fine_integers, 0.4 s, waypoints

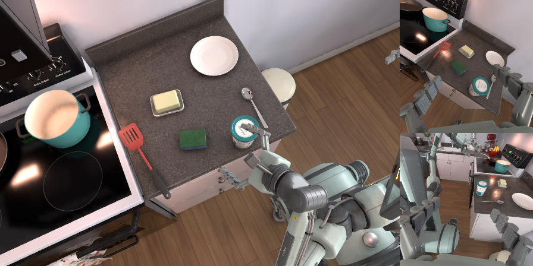R 338 -85 296, -5 90 -42, 99 -1 -14, 116. L 357 421 293, 79 24 -57, 53 -72 44, 116. Camera 155 551 1007, 36 -9 -93, -41 -91 -7
33847,-8511,29613,-15700,-14234,-8499,11600,35692,42147,29323,24370,11045,13917,11600

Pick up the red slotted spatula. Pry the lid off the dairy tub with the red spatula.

35690,-1955,25353,-15700,-14234,-8499,11600,39475,44802,27509,22040,13484,15424,7600
